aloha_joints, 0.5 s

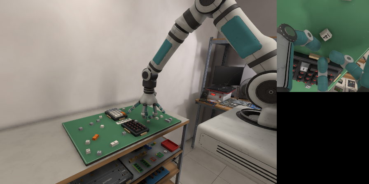R joints -8 32 112 1 37 -144, 542 75 48, -1 1 -100, -88 48 1, 22, tips 0 -19 133, 113 -37 129, 11 15 133, -11 15 133, -113 -37 129. Torso joints 698. Base. Camera -27 583 415, 76 -58 -27, -60 -80 4
[-0.148, 0.557, 1.956, 0.014, 0.637, -2.508, 0.14, 0.000, -0.019, 0.133, 0.113, -0.037, 0.129, 0.011, 0.015, 0.133, -0.011, 0.015, 0.133, -0.113, -0.037, 0.129, 0.698, 0.000, 0.000, 0.000]

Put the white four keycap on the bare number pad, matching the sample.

[-0.134, 0.560, 1.968, 0.001, 0.614, -2.538, 0.14, 0.000, -0.019, 0.133, 0.113, -0.037, 0.129, 0.011, 0.015, 0.133, -0.011, 0.016, 0.133, -0.113, -0.037, 0.129, 0.698, 0.000, 0.000, 0.000]
